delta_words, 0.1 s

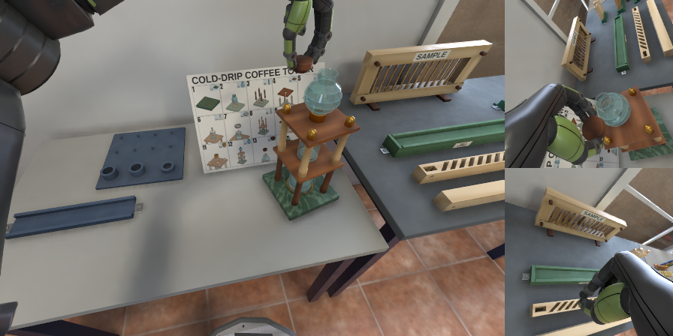R 490 211 410, 0 100 -1, 37 1 93, 0, tips 14 37 124, 19 48 125, 6 44 68, -10 42 60, -21 40 55. L 88 180 416, 0 100 0, -79 0 -61, 31, tips 15 -24 124, 24 -69 125, 6 -69 125, -10 -43 56, -22 -42 51. Base. Camera 1304, 0 75 66, 100 0 0

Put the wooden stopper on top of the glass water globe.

R right 0t500503499i499502500m500500500r500500500l500500501 L right 41 up 26 away 6 cw 2 close 15t501478494i498511497m500512496r500500500l501500500 B500500500
